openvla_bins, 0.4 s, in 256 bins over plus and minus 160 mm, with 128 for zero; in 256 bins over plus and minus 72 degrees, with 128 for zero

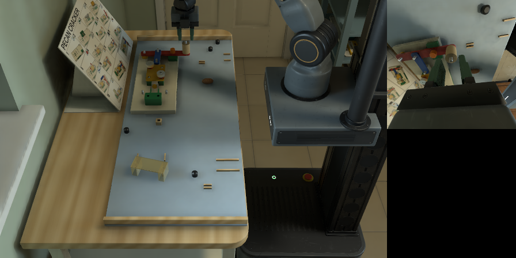R -28 -341 1639, 2 71 70, 100 -1 -3, 32. Base. Camera 1025, -2 -72 -70

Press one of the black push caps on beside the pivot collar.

169 108 159 128 128 128 84 128 128 128
